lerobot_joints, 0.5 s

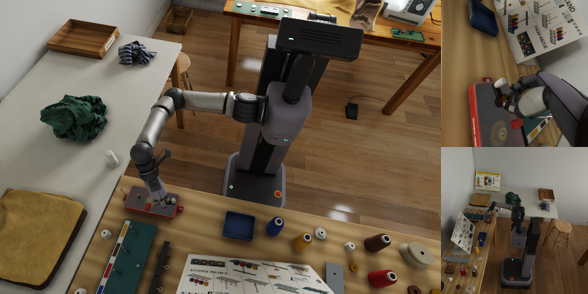R joints 114 96 75 95 -69 -69 -39, 434 -406 844, 1 0 -100, 81 58 0, 11, tips 13 29 103, 19 50 105, 5 54 104, -8 35 51. Torso joints 610. Base. Camera 761 -202 1728, -55 -3 -83, -14 99 6
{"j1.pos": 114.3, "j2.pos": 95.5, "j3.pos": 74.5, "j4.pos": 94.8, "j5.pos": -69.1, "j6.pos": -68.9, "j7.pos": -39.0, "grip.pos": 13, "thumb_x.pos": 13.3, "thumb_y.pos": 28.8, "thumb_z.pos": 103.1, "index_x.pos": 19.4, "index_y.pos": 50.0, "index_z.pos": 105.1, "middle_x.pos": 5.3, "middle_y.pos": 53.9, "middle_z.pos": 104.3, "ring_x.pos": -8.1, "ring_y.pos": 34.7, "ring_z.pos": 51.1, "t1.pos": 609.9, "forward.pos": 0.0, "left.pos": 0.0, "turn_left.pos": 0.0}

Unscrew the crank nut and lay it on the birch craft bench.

{"j1.pos": 113.7, "j2.pos": 95.5, "j3.pos": 73.6, "j4.pos": 94.4, "j5.pos": -68.9, "j6.pos": -67.8, "j7.pos": -39.8, "grip.pos": 0, "thumb_x.pos": 14.3, "thumb_y.pos": 39.0, "thumb_z.pos": 100.1, "index_x.pos": 19.0, "index_y.pos": 44.1, "index_z.pos": 102.6, "middle_x.pos": 5.3, "middle_y.pos": 50.7, "middle_z.pos": 103.0, "ring_x.pos": -8.1, "ring_y.pos": 36.2, "ring_z.pos": 48.1, "t1.pos": 609.7, "forward.pos": -0.1, "left.pos": -0.2, "turn_left.pos": 0.0}
